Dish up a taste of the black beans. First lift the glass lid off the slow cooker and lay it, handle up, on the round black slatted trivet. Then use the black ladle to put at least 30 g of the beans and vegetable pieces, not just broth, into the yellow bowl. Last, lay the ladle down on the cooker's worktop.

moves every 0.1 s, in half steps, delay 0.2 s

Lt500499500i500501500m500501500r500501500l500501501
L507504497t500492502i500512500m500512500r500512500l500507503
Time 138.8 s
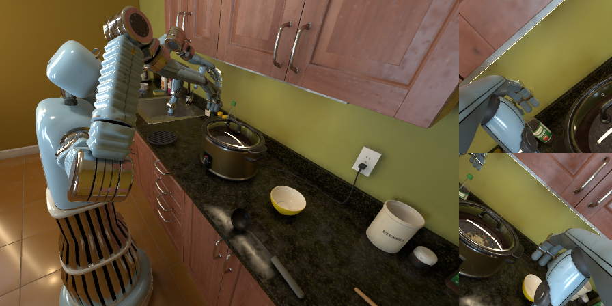C531 R477553399500600500578500562108t516523626i525655627m507655627r489656622l472656603e446565328 L479562507500600500422500438108t516477626i525345627m506345627r489344622l472344603e390552515

L519512489t500490502l500509503
R500500500 L538524481t500490500i500512500m500512500r500512500l500511501
L556534473t500488500i500512500m500512500r500512500l500511499
L567540468t500489499i500512500m500512500r500512500l500511499
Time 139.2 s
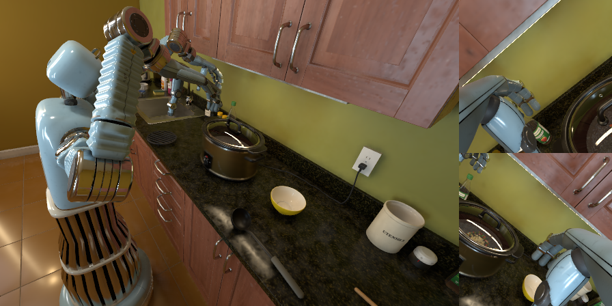C531 R477553399500600500578500562108t516523626i525655627m507655627r489656622l472656603e446565328 L482564505500600500422500438097t516469628i525356627m506356627r489355622l472353607e391552514

L571544467i500512500m500512500r500512500l500511500
L572544464t500494499i500512500m500512500r500512500l500512500
L572544464t500491500i500512500m500512500r500512500l500512500
L570542465t500488500i500505500m500510500r500505500l500505500
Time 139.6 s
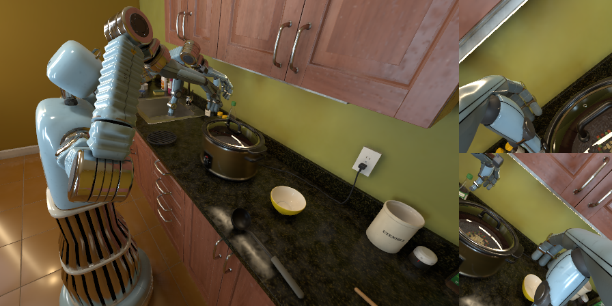C531 R477553399500600500578500562108t516523626i525655627m507655627r489656622l472656603e446565328 L497573498499600500422499438069t516457628i525371627m506371627r489370622l472368606e402556506

L566540467t500488500i500505500m500505500r500505500l500505500
L552532475t500489499i500504500m500503500r500504500
L536522482t500498500i500505500m500502500
L520510491t500496500i500502500m500501500
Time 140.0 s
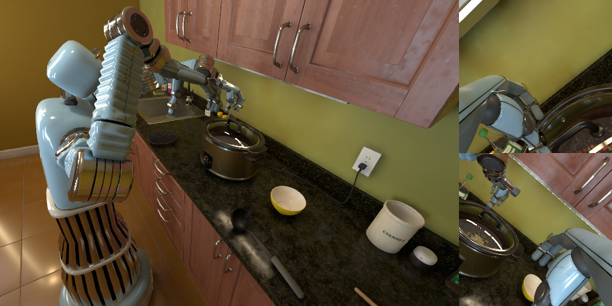C531 R477553399500600500578500562108t516523626i525655627m507655627r489656622l472656603e446565328 L512582491499600499422499438047t516445628i525381627m506382627r489380622l472378606e413561492

Lt500496500i500503500m500502500
Lt500491499i500505499m500503499
Lt500499500i500501500m500501500
Li500497500m500498500
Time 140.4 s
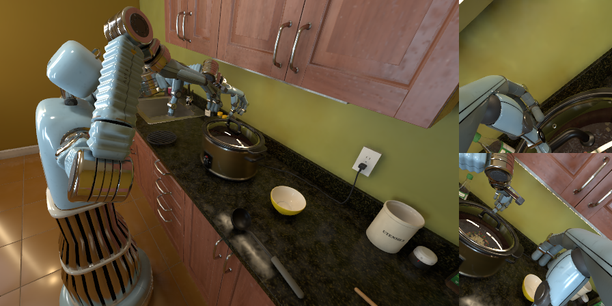C531 R477553399500600500578500562108t516523626i525655627m507655627r489656622l472656603e446565328 L516585489500600500422500438038t516439627i525385627m506384627r489382622l472379606e416563485

Lt500503500
L500502500i500501500m501500500r500503500l500504500
L500514500t500497500i500504500m500502500
L498526501t500497499i500503500m500503500
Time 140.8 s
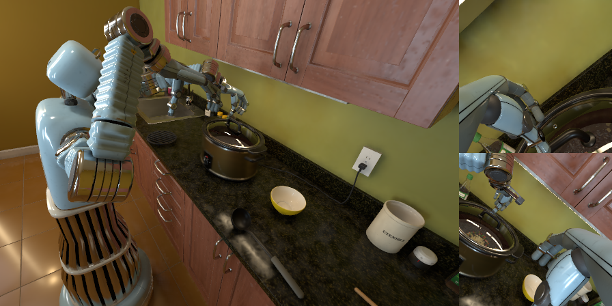C531 R477553399500600500578500562108t516523626i525655627m507655627r489656622l472656603e446565328 L516585489500600500422500438039t516439627i525384627m506383627r489383622l472380606e416563486

L499534503t500496500i500502500m500501500
L498536501t500501500i500500501e500510515
L498530501t500499500i500499500m500501500
L498522501i500499500
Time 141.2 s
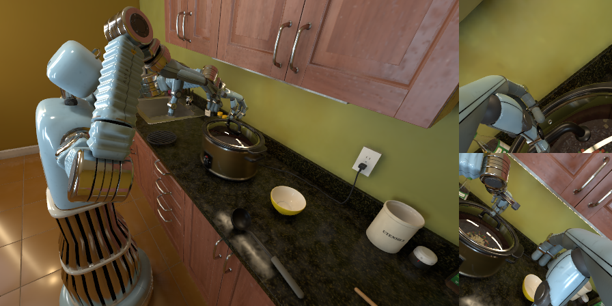C531 R477553399500600500578500562108t516523626i525655627m507655627r489656622l472656603e446565328 L516591489500600500422500438032t516435627i525387627m507385627r489385622l472383606e416565488

L498512501t500499500
hold
hold
Lt500496499i500505500m500505500r500505500l500505500
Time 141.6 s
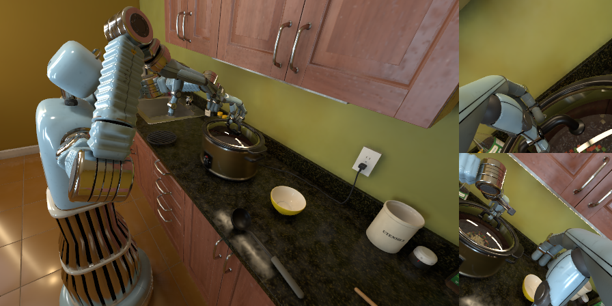C531 R477553399500600500578500562108t516523626i525655627m507655627r489656622l472656603e446565328 L516595490500600500422500438032t516435627i525386627m507386627r489385622l472383606e416567491

hold
Lt500496501i500505500m500505500r500505500l500505500
Lt500496500i500505500m500505500r500505500l500505500
Lt500495500i500505500m500505500r500505500l500505500
Li500505500m500505500r500505500l500505500
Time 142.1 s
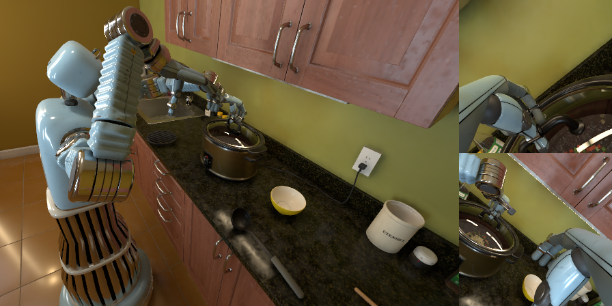C531 R477553399500600500578500562108t516523626i525655627m507655627r489656622l472656603e446565328 L516595489500600500422500438022t516430627i525392627m507392627r489391622l472389606e416567491

Li500505500m500505500r500505500l500505500
Lt500502502i500505500m500505500r500505500l500505500
Lt500502501i500500499m499500500r500506500l500505500
Lt500490497i499503499m500501499
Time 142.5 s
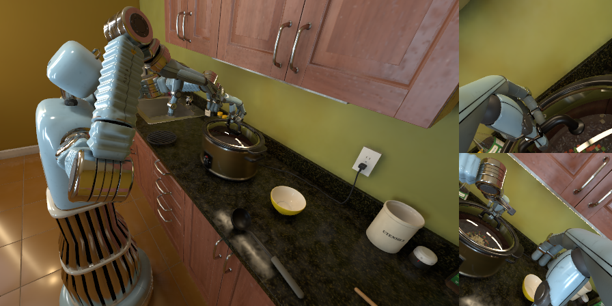C531 R477553399500600500578500562108t516523626i525655627m507655627r489656622l472656603e446565328 L516595489500600500422500438012t516427627i525398628m507398627r489397623l472395606e416567491

Lt501482494i499505498m500502499r500501499
Lt501480493i499509498m500504499r500502499
Lm500505499
Lr500503499
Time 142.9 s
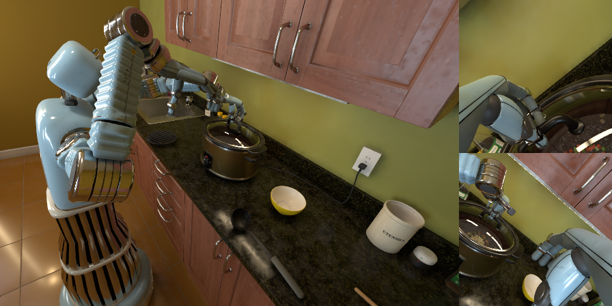C531 R477553399500600500578500562108t516523626i525655627m507655627r489656622l472656603e446565328 L516595489500600500422500438010t516424627i525398627m507398627r489399623l472399606e416567491

hold
hold
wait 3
L498496501
hold
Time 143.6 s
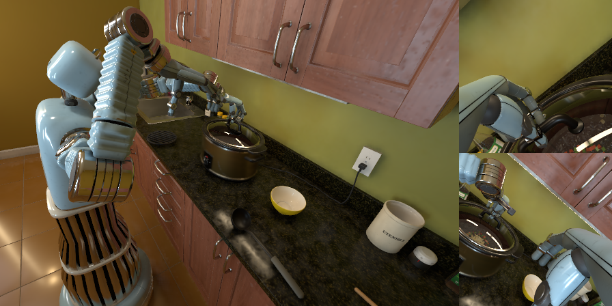C531 R477553399500600500578500562108t516523626i525655627m507655627r489656622l472656603e446565328 L516595490500600500422500438009t516423627i525398627m507398627r489398622l472399606e416567491

hold
L498484501
L498470501
L497454499
L497442497
L497448499
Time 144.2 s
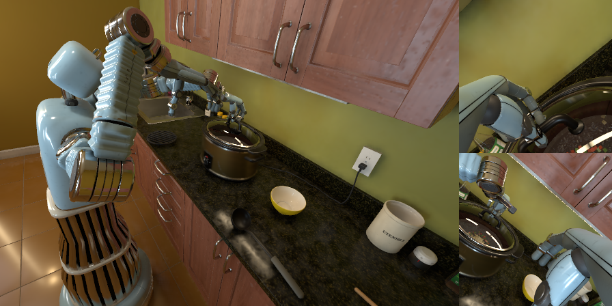C531 R477553399500600500578500562108t516523626i525655627m507655627r489656622l472656603e447565328 L516593490500600500422500438009t516423627i525398628m507398627r489398622l472399606e416566490

L496466502
L498482501
L498490501
hold
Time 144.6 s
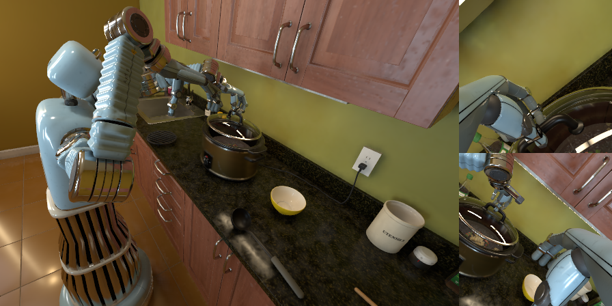C531 R477553399500600500578500562108t516523626i525655627m507655627r489656622l472656603e446565328 L516584490500600500422500438009t516423627i525398628m507398627r489398622l472399606e416562485

hold
hold
hold
L496494500
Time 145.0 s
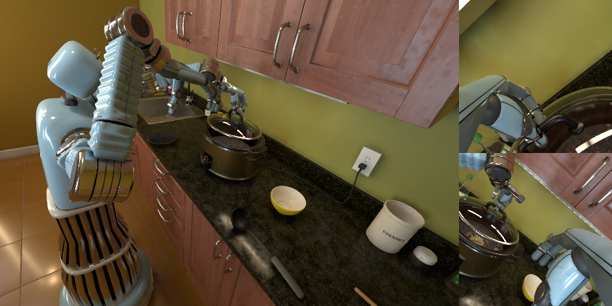C531 R477553399500600500578500562108t516523626i525655627m507655627r489656622l472656603e446565328 L516583490500600500422500438009t516423627i525398628m507398627r489398622l472399606e416562485

hold
Lt502484494i498510497m499506498
hold
hold
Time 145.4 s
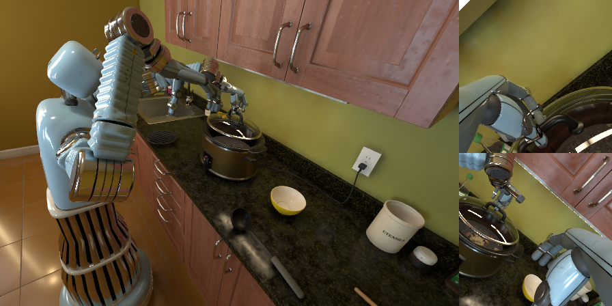C531 R477553399500600500578500562108t516523626i525655627m507655627r489656622l472656603e446565328 L516583490500600500422500438009t516423627i525398628m507398627r489398622l472399606e416562485

Rt500508501i500488500m500488500r500488500l501494503 L479494507
Rt500510502l501491503 L460494518
Rt500511500i500488500m500488500r500488500l500488502 L434494533
R497500499t500512500i500488500m500488500r500488500l499488500 L414494542e442496597
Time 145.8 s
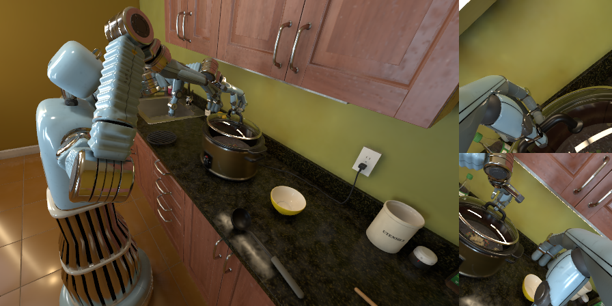C531 R478553399500600500578500562108t516524627i525652628m507652627r489653623l472654604e446565328 L515584490500600500422500438009t517423627i524397628m506398627r489399622l472399606e415562488

R509510490t500511500i500488500m500488500r500488500l499489499 L404494546e432498595
R524522481503500501500t500507500i500488500m500488500r500488500l500489499 L403494547e428502586
R546538467503502503500i500488500m500488500r500488500l500489500e483536470 L404494546e428502575
R563552455505502502500t500504499i500489500m500489500r500490500l500494500e478546466 L404494546e424502566
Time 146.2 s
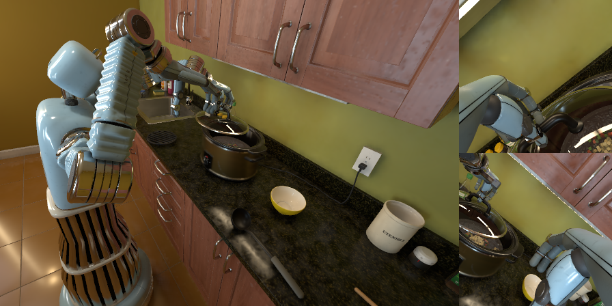C531 R478554398500600500578500563080t516539629i525634627m506635627r489635622l472637607e446566327 L498584499501600500422501438009t517423627i524397628m506398627r489399622l472399606e403562508

R570558450506502504500t500509500i500495500m500495500r500495500l500495500 L404494546e420506561
R569560448506502504500t500512500i500497500m500497500r500497500l500496500e479542472 L404492544e416504552
R569560448505502502500t500511500l500497500 L402492545e413504547
R572562449505502502500t500500501i500498500m500498500 L403494547e409508542
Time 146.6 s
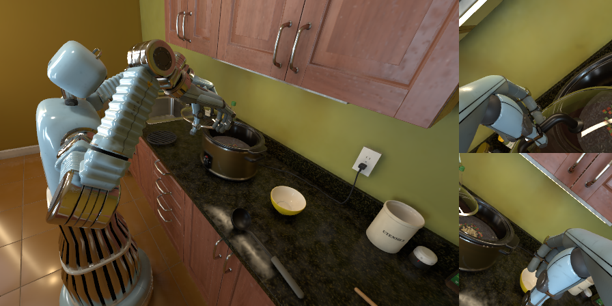C531 R492565390496600504579501562061t516545628i525621627m506622627r489623622l472627606e441574320 L477584509501600500422501438009t517423627i524397628m506398627r489399622l472399606e386564524

R572562449505502502500t500503501i500495500m500497500 L404494546e402506536
R572560449505502502500t500501500i500499500m500499500 L404494546e401506528
R571560447505502502500t500507499i500498500m500499500 L404494546e393504521
R573560448505502502500t500510499i500496500m500498500 L404498546
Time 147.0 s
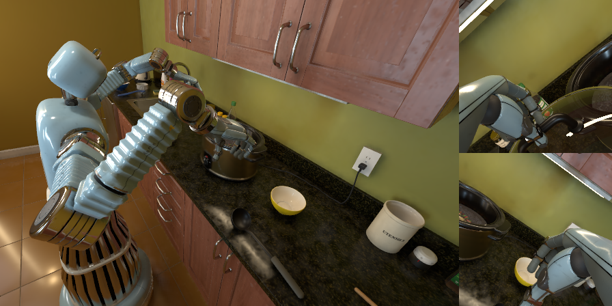C531 R507579379493599508579500561050t516553629i525619627m506620627r489621622l472624606e437581316 L456584519501600500422501438009t517423627i524397628m506398627r489399622l472399606e365565533

R573560448505504502500t500501499i500502500m500501500 L406508544
R572560449503504503500t500499500m500502500 L407524543
R572562451503502503500t500497500 L417542539
R572562451505502502500 L429558531
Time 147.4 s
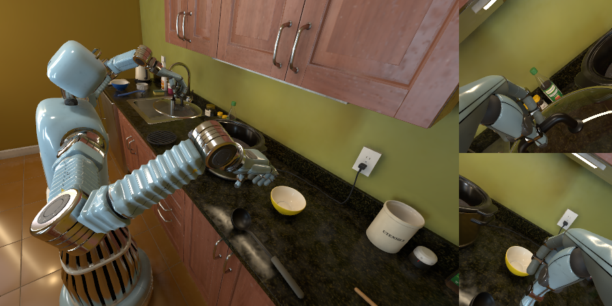C531 R524592368490599513580500560040t516561628i525616627m506618627r489621622l472624606e438583316 L436585529501600500422501438009t517423627i524397628m506398627r489399622l472399606e341567536

R570566454504502500500i500501500 L444572522
R564566461503502501500 L461578515
R547546473 L477558508t501485494i499511496r500502501
R526524484 L488532503
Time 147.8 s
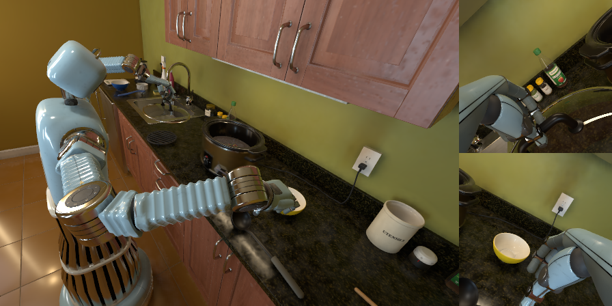C531 R539607358487598516580500560046t516558628i525620627m506620627r489621622l472624606e445581321 L420599536500600500422500438009t517423627i524397628m506398627r489399622l472399606e317569531

R514516492501502497500e509486511 L494516501
R512516493e510484513 L496514500
R515518494e514488516 L496516500
R514520498500500500500e517490519 L496516500
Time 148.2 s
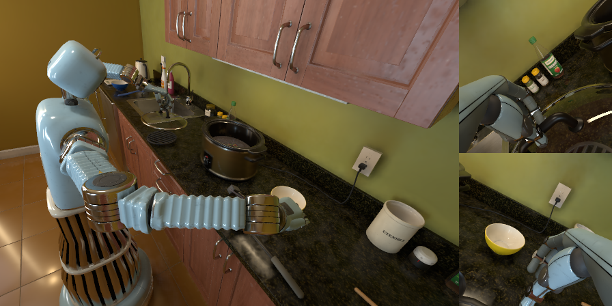C531 R546615354487598518580500560046t516558628i525620627m506620627r489621622l472624606e451577327 L416609537500600500422500438009t517423627i524398627m506398627r489399623l472399606e311569528

R512516493e517490519 L496516500
R512510482500502500500e514506511 L496516500
R511514484e513530501 L496516500
R520540491e521562504 L492536501
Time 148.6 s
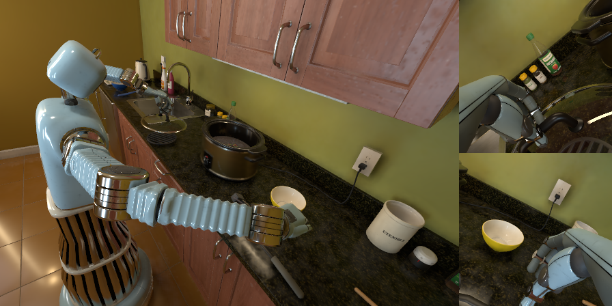C531 R549619353487597518580500560046t516558628i525620627m506620627r489621622l472624606e454575330 L416614537500600500422500438009t517423627i524398627m506398627r489399623l472399606e310570528

R531570491 L488568503
R531576497 L487572501
R524556500 L489552500
R512528497 L492524501
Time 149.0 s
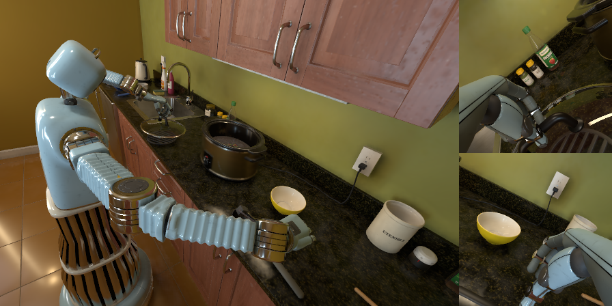C531 R554628350487597518581500559046t516558628i525620627m506620627r489621622l472624606e459587332 L414624538500600500422500438009t517423627i524398627m506398627r489399623l472399606e309571528

R504510498 L497506499
Lr500503499
L499494498
hold
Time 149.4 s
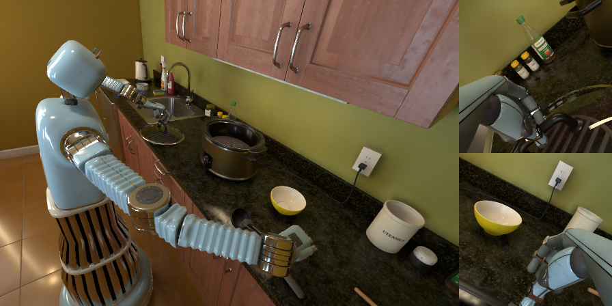C531 R557636350487597518581500559046t516558628i525620627m506620627r489621622l472624606e464594337 L413633538500600500422500438009t517423627i524398627m506398627r489399623l472399606e308572528

hold
hold
R497498499 L501494497
hold
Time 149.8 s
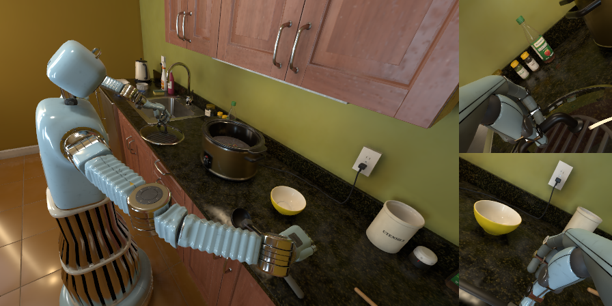C531 R557636350487597518581500559046t516558628i525620627m506620627r489621622l472624606e464594337 L413633538500600500422500438009t517423627i524398627m506398627r489399623l472399606e309572528

hold
R499498498
hold
R499502498r500496500l500496500 L498496501
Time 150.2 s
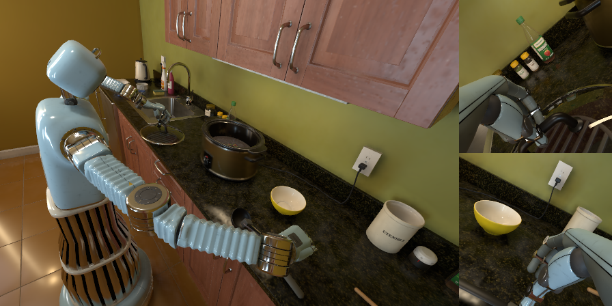C531 R557636350487597518581500559046t516558628i525620627m506620627r489621622l472624606e464594337 L413632538500600500422500438009t517423627i524398627m506398627r489399623l472399606e309573528

R499512498t500503500i500497500m500499500 L496508500
R499522498m500497500 L493518499
R502530499t500504500i500497500m500498500 L492522497
R502532499t500499500i500499500m500499500 L494520496
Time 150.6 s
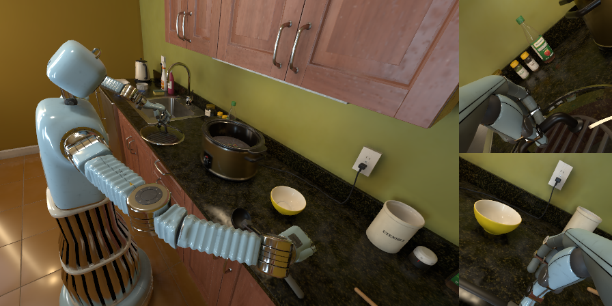C531 R557637350487597518581500559045t516558628i525620627m506620627r489618622l472621606e464594337 L413634538500600500422500438009t517423627i524398627m506398627r489399623l472399606e309573528

R502534499t500503500i500497500m500499500 L497514497
R501534497t500498500i500499500 L497510499
R499526498t500502500i500498500 L498508501
R500518500t500498500i500501500 L498508501
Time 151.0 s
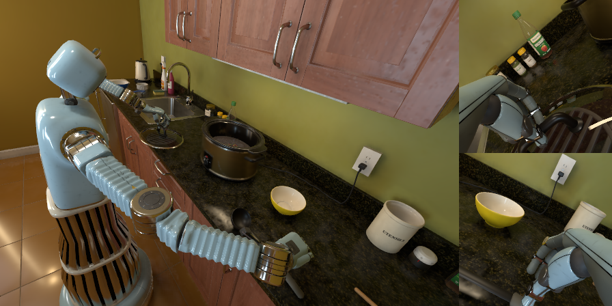C531 R557644349487597518581500559040t516561628i525617627m506618627r489618622l472620606e465598338 L411639538500600500422500438009t517423627i524398627m506398627r489399623l472399606e309574528

R500510500t500501500i500499500m500499500
Rt500503500i500498500m500498500
Ri500497500
Rt500499499i500502500m500501500
